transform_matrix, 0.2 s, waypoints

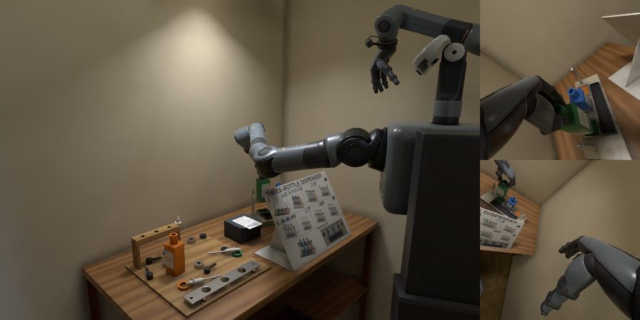R 387 117 641, -7 -39 -92, 89 39 -23, 96, tips 17 -13 122, 29 106 123, 6 107 125, -18 107 121. L 518 610 231, 2 -1 -100, -87 49 -2, 16, tips 17 -32 123, 25 -64 124, 6 -66 124, -14 -43 56. Base. Camera -967 267 653, 93 29 -23, 29 -96 -1
right matrix: -0.449 0.891 -0.065 0.387 0.832 0.390 -0.393 0.117 -0.325 -0.231 -0.917 0.641; gripper: 0.096; thumb: 0.017 -0.013 0.122; index: 0.029 0.106 0.123; middle: 0.006 0.107 0.125; ring: -0.018 0.107 0.121
left matrix: -0.495 -0.869 0.020 0.518 -0.869 0.495 -0.014 0.610 0.002 -0.024 -1.000 0.231; gripper: 0.016; thumb: 0.017 -0.032 0.123; index: 0.025 -0.064 0.124; middle: 0.006 -0.066 0.124; ring: -0.014 -0.043 0.056
base: 0.000 0.000 0.000

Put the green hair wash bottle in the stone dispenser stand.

right matrix: -0.449 0.891 -0.066 0.387 0.833 0.390 -0.393 0.117 -0.324 -0.231 -0.917 0.641; index: 0.029 0.106 0.124
left matrix: -0.547 -0.837 0.018 0.518 -0.837 0.547 -0.014 0.608 0.002 -0.023 -1.000 0.199; gripper: 0.001; thumb: 0.020 -0.060 0.111; index: 0.024 -0.049 0.119; middle: 0.006 -0.048 0.115; ring: -0.013 -0.043 0.056
